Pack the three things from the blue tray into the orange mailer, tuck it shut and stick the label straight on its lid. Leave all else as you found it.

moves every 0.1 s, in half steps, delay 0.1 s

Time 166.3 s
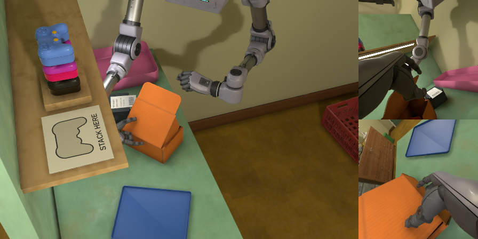C546 R457814538580534549522560423061t515495624i525598626m505543574r489540566l473538559e448753599 L502780578434561544566575495024t515480624i523427625m505456574r489460566l473462560e586762624

L475466526546518471500
L477472523546514476500
Rt499501501 L479478520544510479500
L482488512539506486500
L485498504532504493500
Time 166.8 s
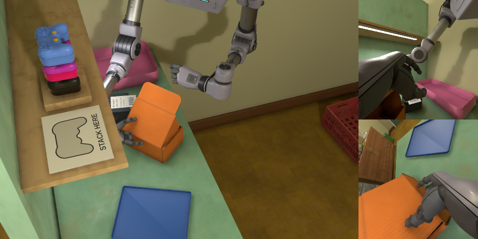C546 R457814538580534549522560423061t515495624i525598626m505543574r489540566l473538559e448753599 L497773585452550572580559512024t515480624i523427625m505456574r489460566l473462560e571764625

L490502500518502498500
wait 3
Rt499500500
hold
Lt500501500i500498501m500500501
Lt500508502i501490502m500499512r500501505l500501501
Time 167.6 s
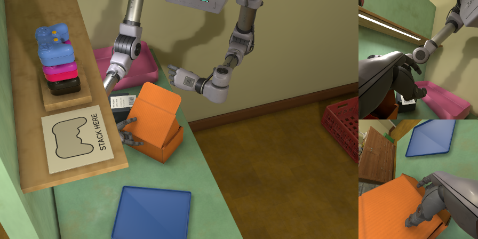C546 R457814538580534549522560423061t515495625i525598626m505543574r489540566l473538559e448753599 L495773585454542578581556517024t515480624i523427625m505456574r489460566l473462560e568764624

Lt500519502i502483502m500489532r500500524l501503515
Lt500525500i502474499m500461547r499473550l499490539
Lt500523497i502478497m500441537r496446550l492457546
Lm500449517r495437528l487436527
Rt499500500 Lm500477502l490451506
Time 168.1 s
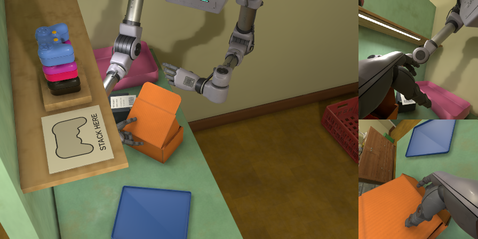C546 R457814538580534549522560423061t515495625i525598626m505543574r489540566l473538559e448753599 L495773585454542578581556517089t515508624i526397625m505411626r487424622l469438607e568764624

Lm500491499l495477495
Lr499494499l498491496
hold
Rt499499499
hold
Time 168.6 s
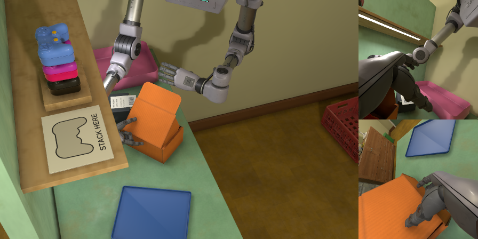C546 R457814538580534549522560423061t515495625i525598626m505543574r489540566l473538559e448753599 L495773585454542578581556517096t514512623i526395624m505394625r484394622l460398603e568764624

hold
Lt501492501i499507501m500504500r500503500l500502501
Lt501489501i499511501m500508500r501507500l501505503
Lt500487501i499512501m500511501r501510500l502507504
Lt500489500i499511500m500511500r501510500l501507503
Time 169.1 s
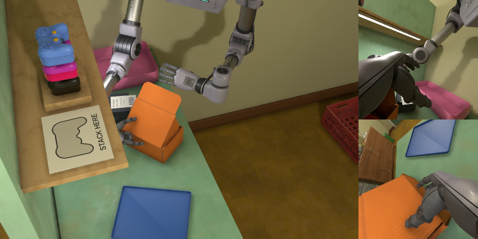C546 R457814538580535549522560423062t515494624i525598626m505543574r489540566l473538559e448753599 L495773585454542578581556517086t515503624i525404625m505400625r484399622l461401605e568764624

Lt500489500i499510500m500511500r501510500l502507503
Rt500500501 Lt500489500i499511500m500511500r501510500l501507502
Lt500489500i499511500m500511500r501511500l501507501
Lt500494500i499510500m500511500r501511500l502508500
Rt500501500 Lt500496500i500505500m500507500r501511500l502507499
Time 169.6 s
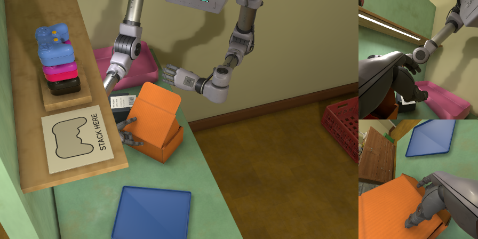C546 R457814538580535549522560423062t515493625i525598626m505543574r489540566l473538559e448753599 L495773585454542578581556517052t515486624i523421626m505417625r486416622l464417611e568764624

Rt500501500 Lt500497500i500503500m500505500r500505500l501505498
Lm500504500r500504500l500500499
Lt500497500l500502500
Li500502500m500501500l501503500
Rt500502500 Lt500493499i500505499m500502499
R502500501501502498500 L500508493501500496500t499500500i500501500m500501500
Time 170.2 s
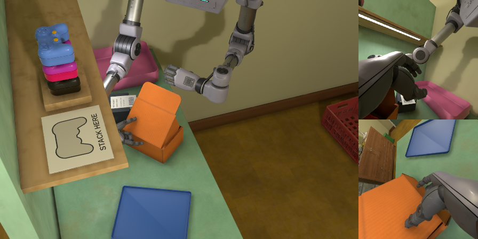C546 R457814538580534549522560423062t515494625i525598626m505543574r489540566l473538559e448753599 L495773585454542578581556517041t515482624i523426625m505425625r487425622l466424609e568764624

R502500504505504496500 L498520482502500489500t499500500i500498500m500500501
R501500506508504496500 L495528475502502489500m500499500
R501500503508504496500 L492526480t500501500
R502500501505504496500 L494524491498500499500
L501528503496500499500l500499500
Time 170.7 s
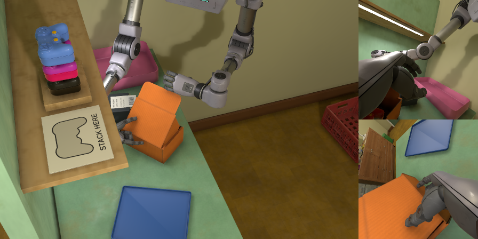C546 R457814539582530549521563425060t515495624i525598626m505543574r489540566l473538559e447753599 L494778581457544579584552517040t515481624i523425625m505426625r487425622l466426609e566766619

R502500504501500498500t500499500 L506532509493500500500
R502500501503498499500i500497500 L506538509491498503500
R502502501504498498500 L506544509488498504500l499497500
Ri500494501 L504548508485500504500l499496500
R505502503504498498500i499493502 L501554506481498506500
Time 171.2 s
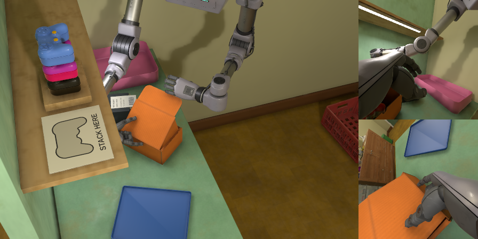C546 R456814538583528548521564426063t515494624i526603624m505543574r489540566l473538559e446752598 L496787583455549575582555513040t515481624i523425625m505425625r487425622l466427609e568765621

Ri499491502 L500558500480498508500l499496500
R507502507504498498500i499489503 L498560496478498507500
Ri499488503 L494560491477498509500l499496500
Ri499489503 L492558487476498510500
Ri499489502 L488558482476496510500
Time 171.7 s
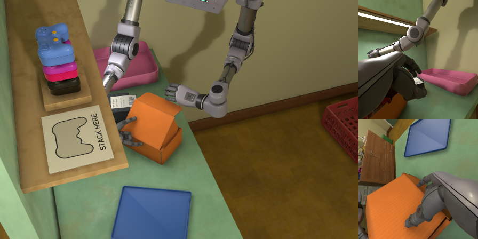C546 R456813538584527548521565427063t515494624i526601625m505543574r489540566l473538559e446752598 L496802584450559564577563502040t515481624i523425625m505425625r487425622l466424610e567765621

L483554479475496512500
L483548476473498511500
L482540473476498510500
L484532477482498509500
Ri500495501 L490518486487498505500
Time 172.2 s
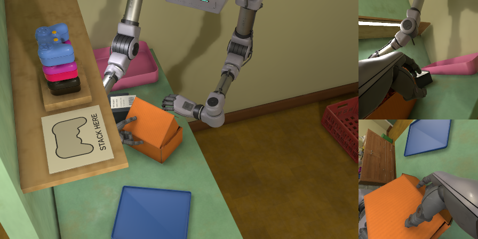C546 R457814539583526548522565427060t515494624i525596626m505543574r489540566l473538559e446752598 L491816578442566548570570488040t515481624i523425625m505425625r487425622l466423610e565767614

Ri500496501 L496506495492498502500l500500499
Ri500497501 L504496505
Ri500498500 L510486514503500499500l500501499
L516476523504500498500l500501500
Ri500499500 L522466532505500496500
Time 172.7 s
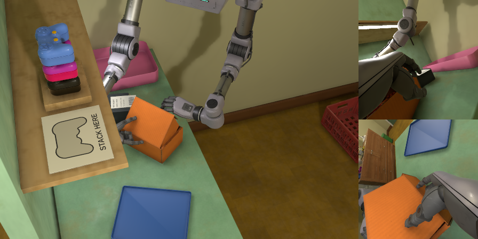C546 R457814539583526549522565428060t515494624i525595626m505543574r489540566l473538559e446752598 L491817577440567543568571484040t515481624i523425625m505425625r487425622l466424609e565767615

L524456539l500501500
Ri500499500 L524448539l500501500
Ri500499500 L518444530l500501501
Ri500501500 L509442516502502501500
L502454504
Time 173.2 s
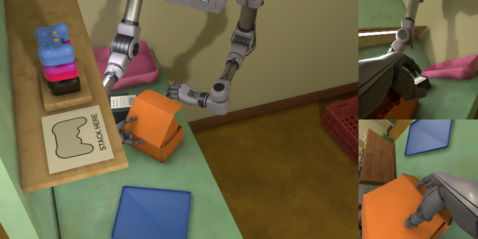C546 R457814539583526549522565428060t515494624i525595626m505543574r489540566l473538559e446752597 L497805586441568544570570486040t515481624i523425625m505425625r487425622l466425609e570763628

Ri500502500 L500478500
hold
hold
hold
Rt500498500i500502500 L501484488504502498500
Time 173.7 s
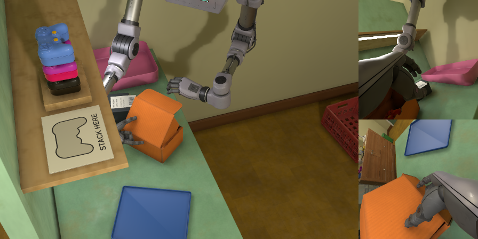C546 R457814539583526549522565428061t515494624i525598626m505543574r489540566l473538559e446752598 L497799586441567545569571486040t515481624i523425625m505425625r487425622l466425610e570762629

R499500502501502498500 L500470476507504497500
R499500502504502498500i500502500 L495468465507504497500
R499500502505502496500 L489478463
R497500501505502496500 L483494464
R496500502504502498500 L480510469
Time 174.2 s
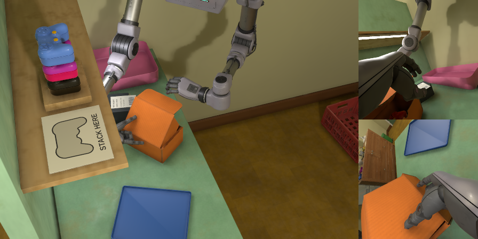C546 R457813539584523549523567429065t515492624i525601626m505543574r489540566l473538559e445751597 L496793580443566549570570487040t515481624i523425625m505425625r487425622l466425610e570765623

L486526481497500501500
R501500503 L495538494493500503500
R501500503497500501500 L499546497491498506500
R501500503495500504500 L498550496488498507500
R501500503494500505500 L493552493487498505500
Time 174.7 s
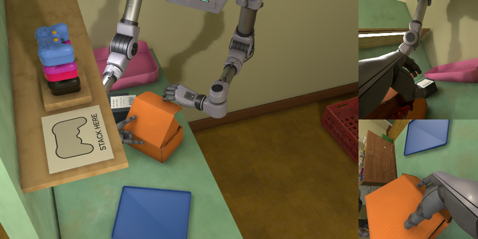C546 R456813540585522548523567429065t515492624i525601626m505543574r489540566l473538559e445751598 L493800575442566547569571484040t515481624i523425625m505425625r487425622l466425610e567766617

R503502502492500504500 L491550489487498505500l500501499
R502500501491500506500 L492544487489498505500
R502500501491500506500 L490538486489500505500
R503500502491500506500 L490534486493500503500
R502502504490500508500i500499500 L490528486497498501500
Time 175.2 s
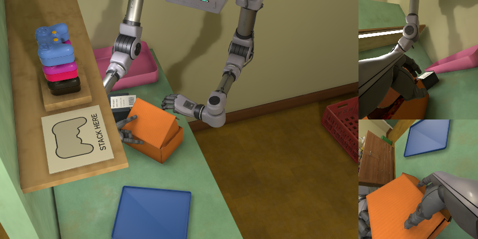C546 R457814540583530546519563424065t515492624i525601626m505543574r489540566l473538559e448755603 L491813572437568539564573477040t515481624i523425625m505425625r487425622l466424609e566767612

R504502505487500508500 L494524491
R504502505488500507500i500498500 L496520495l500502501
R504502505488500507500 L498518499
R503502502490500508500i500497500 L501516503
R502502504490500508500i500497500 L504514505
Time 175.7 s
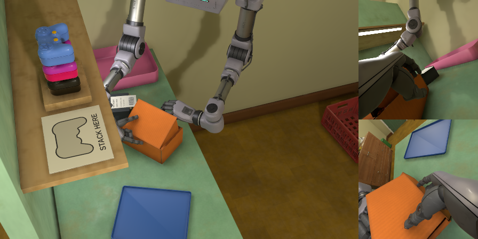C546 R457814541581541542514555418065t515492624i526602625m505543574r489540566l473538559e451759609 L490819570436568537564573476040t515481624i523425625m505425625r487425622l466425609e564768608

R502502504490500508500 L504512505
R502502504490500508500t499501500i500497501 L504508505
R504502505488500507500 L506504509
R504504505488500507500 L508500513l500499500
R504506505487500508500 L510498517
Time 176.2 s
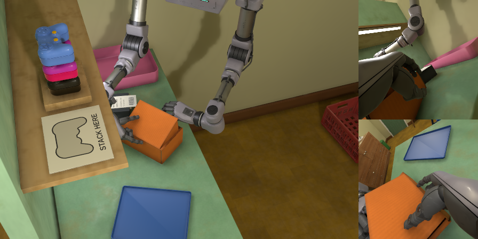C546 R457815541578551537511548413065t516491624i525600625m505543574r489540566l473538559e455762614 L491821572437568537564573476040t515481624i523425625m505425625r487425622l466426610e565768609

R505506506483500510500t497504501i500501500 L512494518
R505508506481500514500 L514492519
R506510509481500514500t496505501 L514488519
R505512506478500514500 L513484516
R504512505479500512500 L510486514
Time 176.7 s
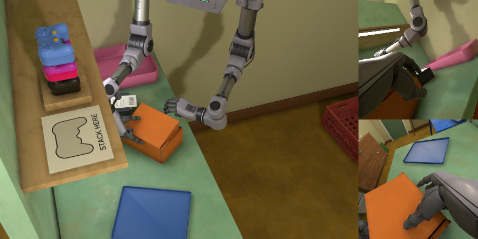C546 R458817542572563529506536407065t516491624i525600626m505543574r489540566l473538559e460764620 L494820576437568537565573477040t515481624i523425625m505425625r487425622l466425610e568767614

R504512505483500510500t497504501 L508488513
R502510504487500508500t497504501 L508490510
R502508504488500507500 L506492509
R502508504491500506500 L504494508
R502508504492500504500r500500501 L503494507
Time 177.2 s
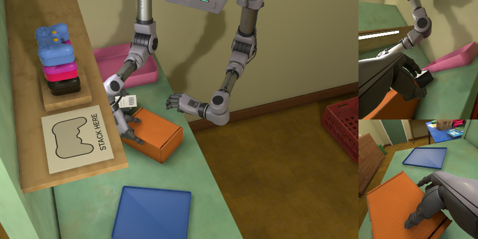C546 R458819542565573520504523403064t515492624i525600626m505543574r489540565l473538559e464766625 L496817579437568537565573477040t515481624i523425625m505425625r487425622l466425610e570766618

R502506504493500503500 L504494505
R502504501493500503500 L504494505
R502496501 L504496505
R500486500 L504494505
R496468495 L504488508
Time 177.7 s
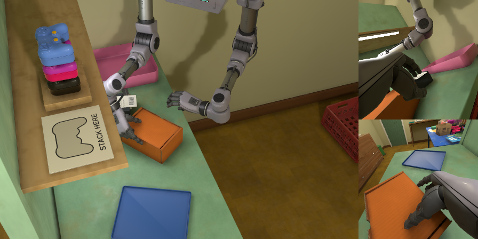C546 R458819542563576516503519402064t515492624i525600626m505543574r489540566l473538559e466766627 L497815581437568537565573477040t515481624i523425625m505425625r487425622l466425610e571765620

R493450488t500501500 L506484509
R492438487500500500500t502498499 L508482510
R493440488 L508482510
R496460492 L506488509
Rt501498500
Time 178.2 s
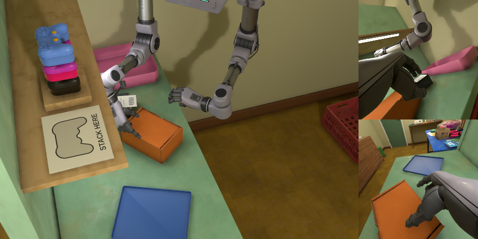C546 R457806540563576516503518402062t514494624i525600626m505543574r489540566l473538559e466766625 L499811583437568537565573477040t515481624i523425625m505425625r487425622l466425610e573764624

hold
hold
R487500508484504501500t500503500i500498500 L500496476501496498500t500499500i500502500m500501500r500502500
R473500518468508505500t500506500i499495500 L502492451505490496500t500495500i500505500m500504500r500506500l501504500
R462500530454510507500t500509500i499492500 L503488429506484495500t500492500i499508500m500508500r501509500l502507500
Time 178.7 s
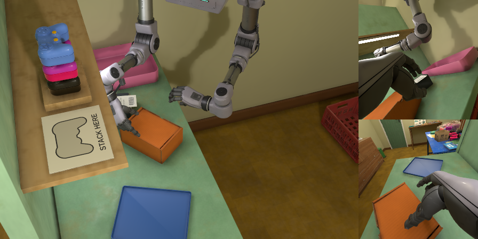C546 R456804540563577512502514401063t515493624i525599626m505543574r489540566l473538559e465766627 L499810582437568537565573478040t515481624i523426625m505426625r487425622l466425610e574764623

R456498536444514508500t500510500i499490500 L504486416507480493500t500489500i499510500m500510500l502510500
R455496537441516508500t500511500i499490500 L504484406508480491500t500496500i500505500m500504500r500505500l501504500
R455498537443518509500t500511500i499489500 L503484403508478491500t500497500i500504500m500504500r500504500l501504500
R460498533444520510500t500511500i499489500 L505484401507476493500t501500500i500501500m500499500
R463502533449522514500t500511500i499489500 L505484401508476491500t501495499i500503499m500501500
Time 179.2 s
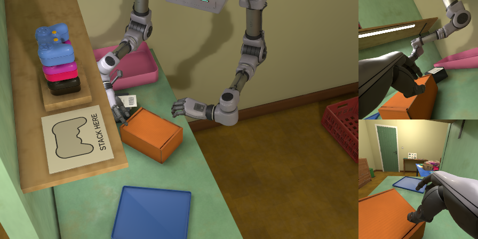C546 R444803547555577467491466406040t515508625i524584626m505543574r489540566l473538559e456767656 L500806559436570531572569495021t515472624i522436625m505435625r488435622l468434610e580766609

R469504527458524515500t500509500i499489500 L505482401510476492500t500498500i500501500m500502500
R474508521467524513500t500508500i500495500 L506482400509476494500i500501500m500501500
R480510515474522509500t500507500i500495500 L507484401507476493500t500494499i500504500m500501500
R484510513480522508500t500501499i499495499 L506482402507476493500t500501500i500499500m500499500
R489510509483522510500t500499500i500498500 L506482402507476493500t500496499i500502499m500501500
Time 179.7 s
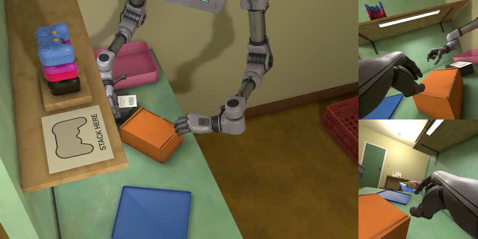C546 R435804552535564431480434428020t515522625i523571626m505543574r489540566l473538559e449762673 L502802531435572523576563517015t515468624i522439625m505436625r488437622l468436610e584766594

R493510507486522510500t500501500i500499500 L506482402509476494500t500502501i500498500
R495510504489520509500t500505499i499496499r500500499 L508484411509478494500
R496508502492518509500t500501500i500499500r500501500 L504486423506482495500
R496506502495516507500t500501500i500501500r500501500 L504488435503484495500t500501500
R497504501497514505500r500500501 L503492449502486497500
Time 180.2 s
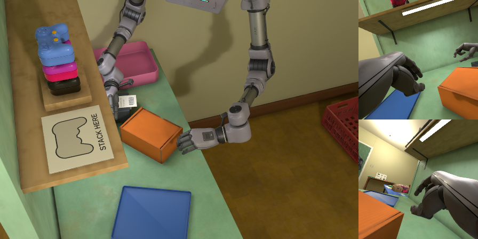C546 R432806553515557419474424441014t515525624i522566625m505543574r489540566l473538559e449761675 L503797507435574516574557537015t515468624i522438625m505437625r488437622l468436610e583764580

R499502502498508503500 L502496472501492498500
hold
L500500500
L499500502500500500500
L500500500
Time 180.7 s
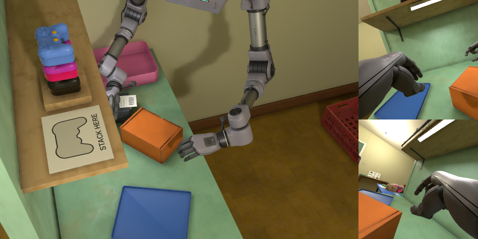C546 R432807554508556418472422444016t515524624i522568625m505543574r489540567l473538559e450761675 L504796500435575513572555542016t515469624i522438625m505437625r488437622l468436610e582763576

B500503495
B499508486
B498513476
R503502499 B498518466
B498523457
B497528449
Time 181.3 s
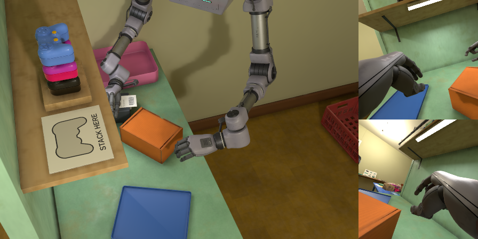C546 R431807559502556417467422446016t515524624i522568625m505543574r489540567l473538559e462761679 L499796499436575519575555536016t515469624i522438625m505437625r488437622l468436610e583764568

B497532442
B497535434
B497538429
B497541424
B497542422
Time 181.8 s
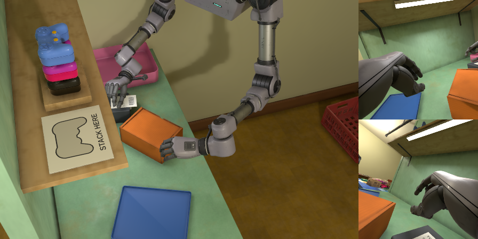C546 R434807575482556419455422455016t515524624i522568625m505543574r489540567l473538559e494761684 L485796501443575533582555517016t515469624i522438625m505437625r488437622l468436610e583764546

B496543420
B496543420
B497542421
B497542421
B497541424
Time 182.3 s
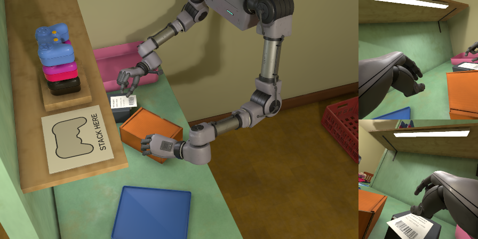C546 R442807591462557427445422469016t515524624i522568625m505543574r489540567l473538559e525761682 L471796506454575547583555494016t515469624i522438625m505437625r488437622l468436610e578764526

B497538429
B497535434
B497531442
B497528449
B498524456
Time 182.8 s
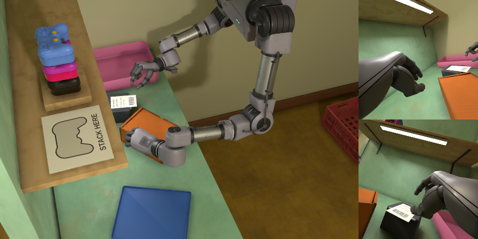C546 R452807604444556439439422484016t515524624i522568625m505543574r489540567l473538559e556761671 L459796515467575558579555473016t515469624i522438625m505437625r488437622l468436610e568763506

B498518465
B498513475
B499508485
hold
hold
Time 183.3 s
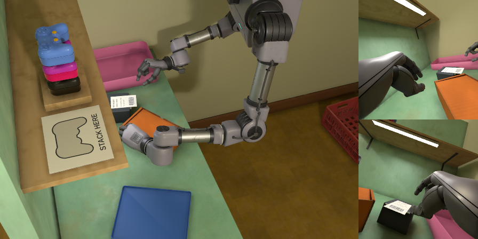C546 R458807610437556447437422492016t515524624i522568625m505543574r489540567l473538559e569761663 L454796520475575561575555464016t515469624i522438625m505437625r488437622l468436610e561763498

hold
hold
hold
hold
R501502498
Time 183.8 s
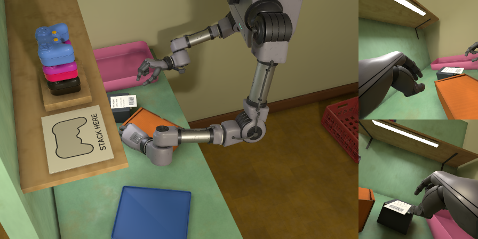C546 R458807610437556447438422492016t515524624i522568625m505543574r489540567l473538559e569761663 L454796520475575561575555464016t515469624i522438625m505437625r488437622l468436610e561763498

R507518483
R512538465
R515550450
R516554445500502500500
R508550452
